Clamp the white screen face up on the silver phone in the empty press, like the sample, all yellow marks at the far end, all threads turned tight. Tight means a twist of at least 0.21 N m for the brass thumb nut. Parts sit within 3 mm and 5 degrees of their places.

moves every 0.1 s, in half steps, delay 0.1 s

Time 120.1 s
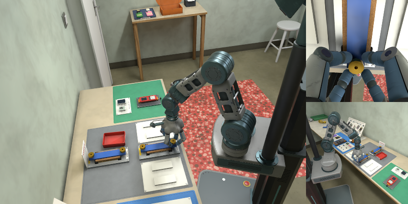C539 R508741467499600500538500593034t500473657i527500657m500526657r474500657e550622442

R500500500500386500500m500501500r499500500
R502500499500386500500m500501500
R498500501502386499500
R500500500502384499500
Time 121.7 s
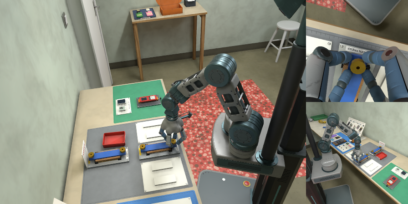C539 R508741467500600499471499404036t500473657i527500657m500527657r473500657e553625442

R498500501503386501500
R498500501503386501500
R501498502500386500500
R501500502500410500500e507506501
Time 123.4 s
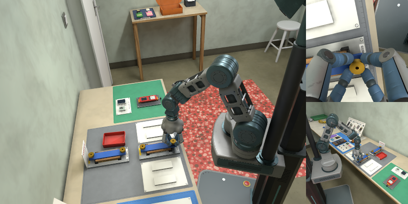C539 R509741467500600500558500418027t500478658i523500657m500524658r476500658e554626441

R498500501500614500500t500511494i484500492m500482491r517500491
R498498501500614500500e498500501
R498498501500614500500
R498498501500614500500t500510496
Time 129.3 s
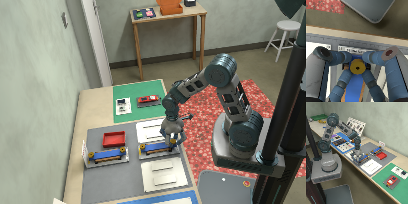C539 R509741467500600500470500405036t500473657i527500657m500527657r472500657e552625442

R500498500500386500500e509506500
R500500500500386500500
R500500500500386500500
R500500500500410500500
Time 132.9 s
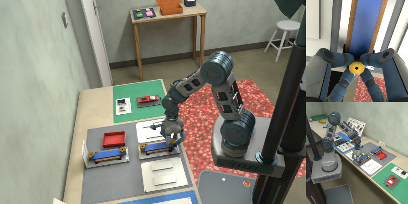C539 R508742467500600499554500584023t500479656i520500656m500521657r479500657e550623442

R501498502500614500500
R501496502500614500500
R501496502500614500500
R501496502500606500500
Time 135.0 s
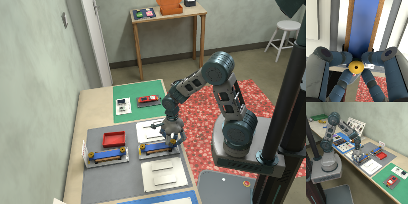C539 R509741467500600500528500596034t500474657i526500657m500527657r473500657e550623442

R500500500500384500500t500499500i501500500
R500500500500384500500i501500500
R500500500500386500500e506508499
R500500500500386500500
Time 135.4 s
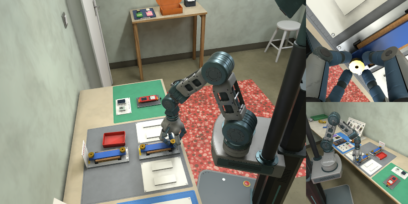C539 R508742467500600500457500590035t500473657i527500657m500527657r473500657e550623442

R502498499500386500500
R498500501500384500500
R498500501500384500500
R500500500501386502500
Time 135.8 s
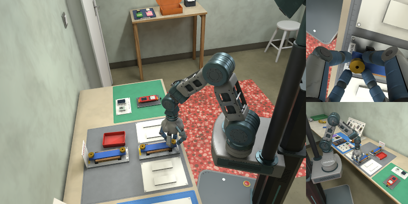C539 R508741467500600499402500518036t500473657i527500657m500527657r473500657e551624442

R500500500501386502500
R500500500502386499500e505506498
R500500500502384499500
R501500502500384500500
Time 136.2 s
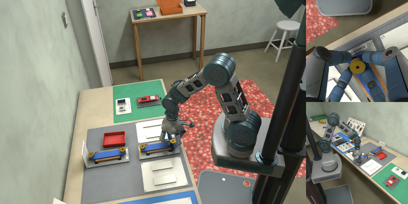C539 R509742467500600500420500440036t500473657i527500657m500527657r473500657e552625442

R501500502500386500500
R500500500502386499500e507504497
R502500499502386499500
R500500500500386500500
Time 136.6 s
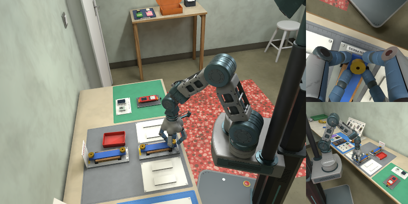C539 R509742467500600500491500400036t500473657i527500657m500527657r473500657e553625442

R498500501500386500500
R500500500500384500500e509506500
R502498499500392500500
R501498502500432500500
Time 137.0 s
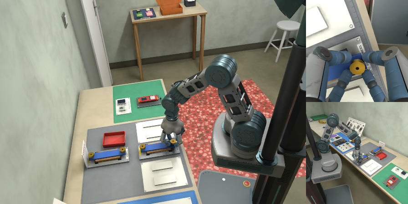C539 R509741467500600500567500425036t500473657i527500657m500527657r473500657e554626442

R498500501501474502500
hold
R502500499500500500500
hold
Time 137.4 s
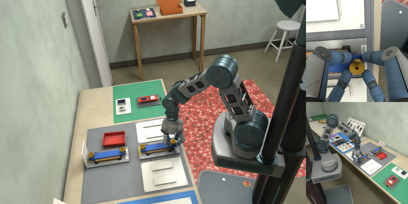C539 R509741467499600500575500434036t500473657i527500657m500527657r473500657e554626442

hold
R500500500500504500500t500504500i495500500m500495500r504500500
R500500500500506500500
R500500500500512500500t500504500m500495500r504500500
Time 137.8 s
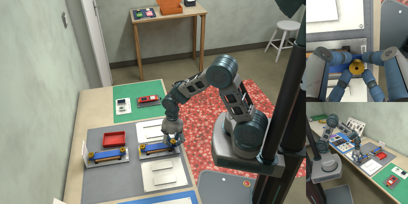C539 R509742467500600500573500432030t500476657i524500657m500524657r475500657e554626442

R500500500500524500500t500504500i495500500m500501500r504500500
R498500501500558500500t500501500i497500499m500497499r503500499
R499500503500592500500t500504498i492500496m500490496r508500496
R500500500500610500500t500508496i486500493m500484493r514500493
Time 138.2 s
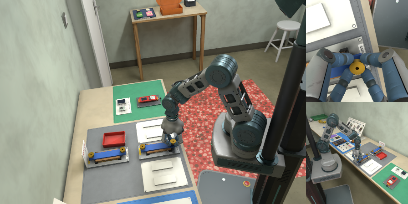C539 R509742467500600500542500409026t500479657i521500657m500523657r478500657e553626442

R500500500500614500500t500509495i484500491m500482491r516500492e499496498
R498498501500614500500
R499498503500614500500
R499498503500614500500
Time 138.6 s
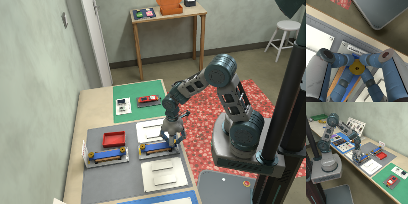C539 R509742467500600500461500408023t500480656i520500656m500521657r479500656e552625442

R499498503500614500500
R499498503500616500500e500500500
R499498503500616500500
R499498503500614500500
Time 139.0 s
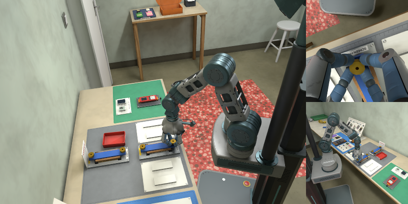C539 R509742467500600500406500466023t500480656i520500656m500521657r479500656e552624442

R497498503500614500500
R499498503500614500500
R500498504500614500500
R500496504500614500500
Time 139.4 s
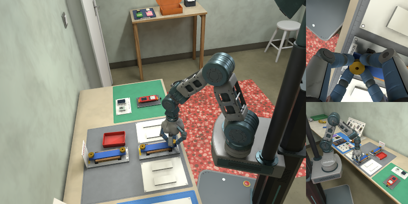C539 R509742467500600500411500546023t500480656i520500656m500521657r479500656e550623442

R500496504500616500500e504502500
R500498504500616500500
R500496504500614500500
R500496504500614500500
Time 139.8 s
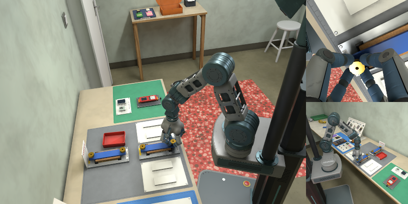C539 R508742467500600500464500593023t500480656i520500656m500521657r479500656e550624442

R500496504500614500500
R502496504501616502500
R502496504500616500500
R502496504500614500500
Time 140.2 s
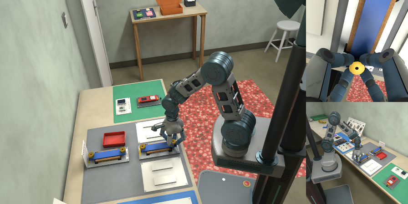C539 R508742467500600500545500589023t500479656i520500656m500521656r479500656e549623442

R502496504500614500500e502500499
R502496504500614500500
R502496504500614500500
R501496502500614500500
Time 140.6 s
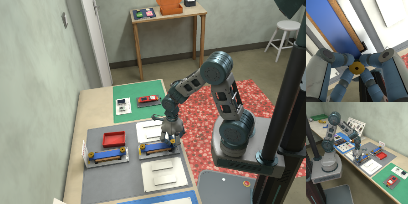C539 R508742467500600500598500518023t500480656i520500656m500521657r479500656e549622442

R501496502500608500500
R501496502500570500500
hold
Rt500506498i488499495m500486494r513499494
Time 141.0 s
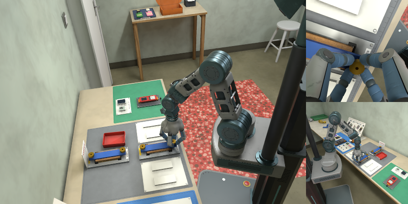C539 R508742467500600499594500467023t500480656i520500656m500521657r479500656e548622443

Rt500505498i490499495m500488494r511499494
Rt500504498i491499496m500489495r510499495
Rt500502499i495500498m500494498r505500498
Rt500500499i499500500m500499500r501500500
R501498502500496500500t500498500i502500500m500502500r498500500
R501498502500492500500t500497500i503500500m500503500r497500500
R500500500500468500500m500502499
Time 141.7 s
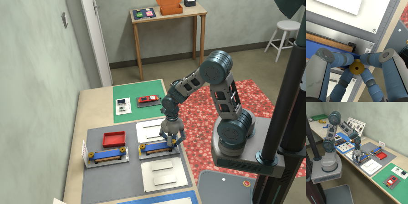C539 R508742467500600500595500468026t500478656i521500657m500523658r476500657e548622443

R500500500500426500500e507504497
R502500499500396500500i502500500m500501500
R502500499500386500500t500499500i502500500m500501500
R500500500500386500500
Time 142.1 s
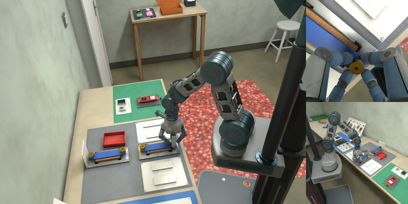C539 R509741467500600500597500524031t500476656i524500657m500525657r474500657e549622442

R500500500500386500500m500501500
R500500500501384502500t500498501i502500500m500501500r499500500
R500500500500384500500m500501500e506506499
R500500500500386500500
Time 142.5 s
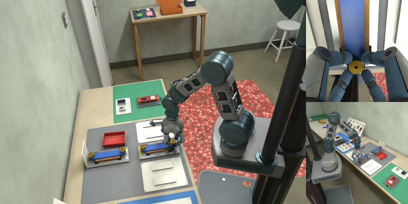C539 R508742468500600500548500588034t500474657i526500657m500526657r474500657e550623442

R502500499500386500500m500501500r499500500
R498500501500386500500t500499500
R498500501500386500500i501500501
R500498500500384500500
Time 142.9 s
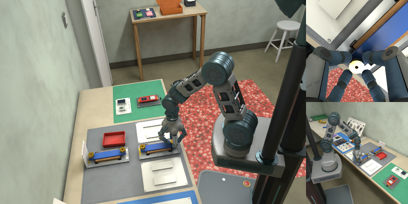C539 R508742467500600500467500594036t500473657i527500657m500527657r473500657e550623442

R501500502500384500500e508506499
R501500502500386500500
R502500499500386500500
R499500498500386500500
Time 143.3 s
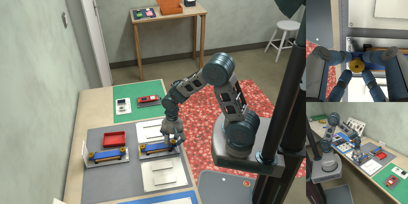C539 R509742468500600500412500548036t500473657i528500658m500527657r473500657e551624442

R498500501502386499500
R500500500503384501500
R500500500500384500500
R500500500500386500500e506504499
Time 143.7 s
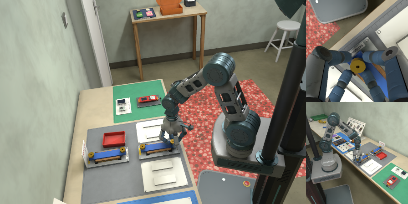C539 R508742467500600500409500458036t500472657i528500658m500527657r473500657e551624442

R500500500500386500500
R502500499500386500500
R500500500500386500500e507508501
R500500500500384500500
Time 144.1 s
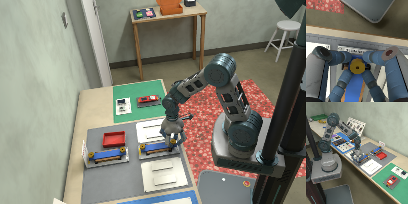C539 R508742467500600500470500405036t500472657i528500658m500527657r473500657e552625442

R502498499503384501500
R498500501503386501500
R498500501500386500500
R501500502500410500500
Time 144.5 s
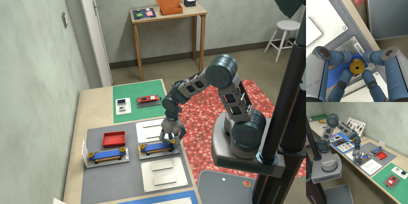C539 R508742467500600500541500409036t500472657i528500658m500527657r473500657e553626442

R501500502500454500500
hold
hold
hold
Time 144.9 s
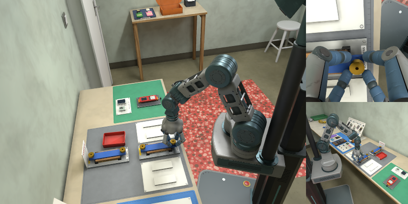C539 R508742468500600500574500433036t500472657i528500658m500527657r473500657e553626442

Rt500504501i494500500m500496501r504500501
R500500500500502500500
Rt500505500i494500500m500496500r504500500
R500500500500506500500t500501499i498500499m500498499r501500499
R500500500500512500500t500506497i491500496m500490496r510500496
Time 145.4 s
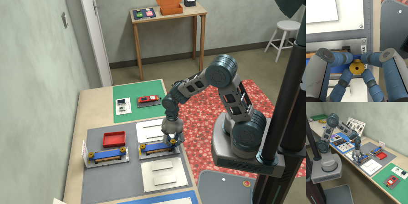C539 R509741467500600500574500432029t500477658i523500658m500525658r476500658e553626442

R500500500500524500500t500506497i490500495m500489495r511500495
R500500500500558500500t500506497i489500495m500488495r512500495
R500500500500590500500t500506498i489500495m500488495r512500495e502500499
R498498501500608500500t500507497i488500494m500487494r513500494
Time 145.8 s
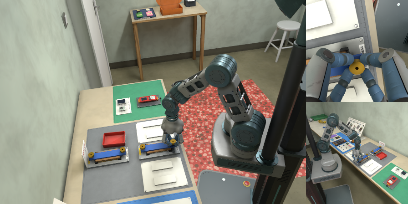C539 R509742467500600500550500413025t500479656i521500657m500523657r477500657e553626442

R498498501500612500500i486500493m500485493r514500493
R498500501500612500500t500508497i485500493m500484493r516500493
R498498501500612500500t500509496i484500492m500483492r516500492
R498498501500612500500i483500492m500482492r517500492
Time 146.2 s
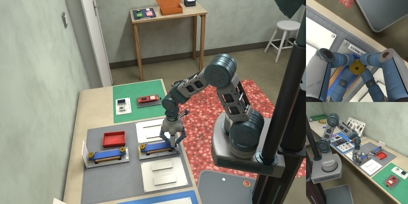C539 R509742467500600500482500402025t500479656i521500657m500523657r478500657e552625442

R499498503500612500500t500510495i482500491m500481491r518500491e500500500
R497498503500612500500t500511495i481500490m500480490r519500490
R497498503500612500500i479500489m500479489r520500489
R497498503500612500500t500512494i478500488m500478488r522500489
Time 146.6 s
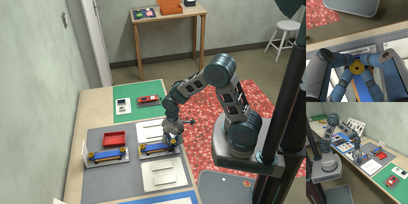C539 R509742467500600500411500454024t500480656i521500657m500522657r478500657e551624442

R499498503501612502500
R500498504501614502500t500514493i476500487m500477487r523500488
R500498504500614500500i475500486m500476487r524500487e501502502
R498498505500612500500t500515492i474500485m501474486r525500486
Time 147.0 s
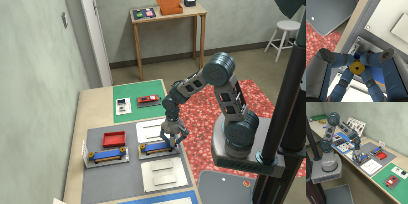C539 R509742467499600500403499523023t500480656i521500657m500522657r479500657e551623442

R500498504500612500500i473500484m501474485r526500485
R500498504500614500500t500517491i472500483
R499498503500614500500
R499498503500614500500
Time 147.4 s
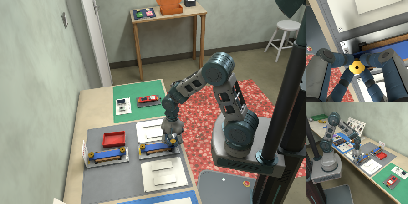C539 R509742467500600500450500586022t500480656i520500656m500520656r480500656e550623442

R500498504500614500500
R500498504500614500500e504502500
R501498502500614500500
R501498502501616502500
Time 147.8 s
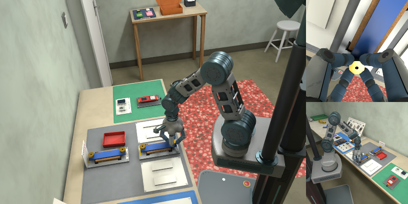C539 R508742467500600500527500596022t500480656i520500656m500520656r479500657e550623442

R499498503500616500500
R501498502500616500500
R502498504500610500500i473499484m501474485r527499484
R502500499500572500500i476499485m501474485r531499482
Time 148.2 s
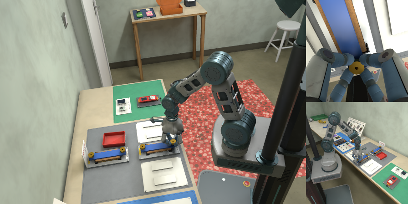C539 R508742468500600500592500538023t500480656i518500655m500521656r476500657e549622443

R501500497500530500500i477499486m501474485
hold
hold
hold
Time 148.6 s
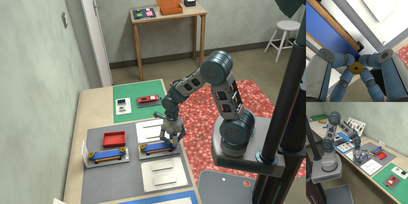C539 R508742468500600500598500518022t500480656i518500656m500521656r478500657e549622443

hold
R502500499500536500500
R502500499500564500500
R500498500500552500500
hold
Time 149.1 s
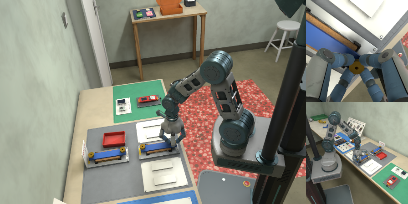C539 R508742467500600500600500492023t500480656i520500656m500521656r478500657e549622442

R501500502i474499485r529499483
Ri474499485r529499483
Ri474499485r529499483
R501488502t500509496i486499493m500486493r515499492
R501466502t500501500i500500499m500501500r499500500
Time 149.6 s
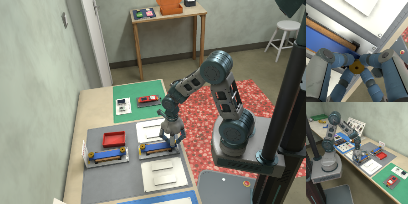C539 R508742467500600500599500490023t500480656i520500656m500521657r478500657e549622442

R494448520501504502500t500498500i502500500m500502500r498500500
R483442547504498505500t500496500i504500500m500504500r497500500
R472462571508494508500t500485501i516500502m500515501r486500501
R465476588509492509500t500479501i522500501m500521500r480500500e487508525
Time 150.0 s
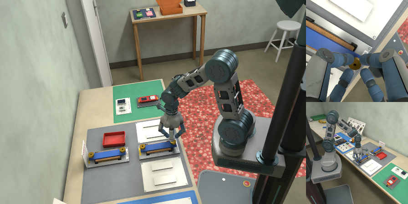C539 R507733472498600501599502490027t500478656i521500656m500523657r476500657e552620441

R464482597509490509500t500483501i519500501m500517500r483500500e477514537
R465484599509488509500
R462484598510488509500i505500500m500504500
R464484597511490510500t500498500
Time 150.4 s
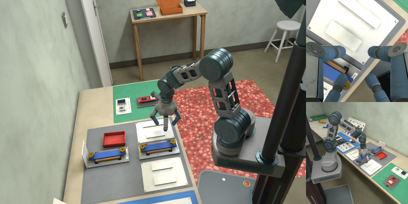C539 R498728494491599508600509498068t500457657i543500658m500543657r457500657e547622450

R464484597509490511500t500499500
R464484597509488511500m500501500
R462484598509488511500
R462482598511488510500
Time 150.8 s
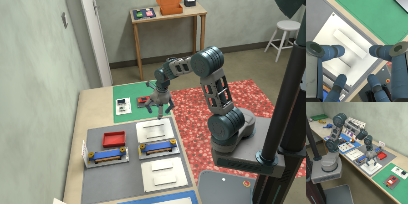C539 R492725512484598512599515506070t500456658i544500658m500544657r456500657e542624458

R464484597511490510500
R465486594509490509500
R470486581509492509500
R476488565506492508500
